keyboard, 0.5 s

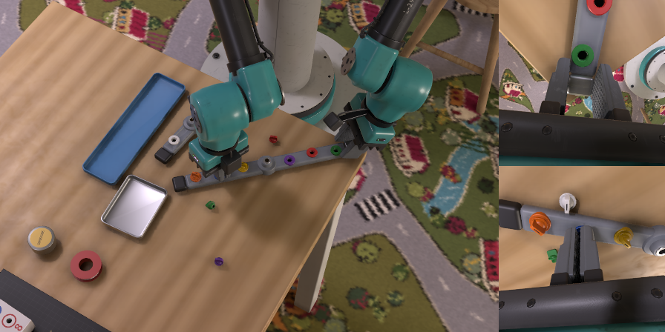R -27 1263 719, 1 100 0, 80 0 60, 3. L 217 1279 785, -39 92 -10, -24 0 97, 27. Camera 1301, 2 87 50, 100 -2 0

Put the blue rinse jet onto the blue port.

R> e57 x3 L> x27
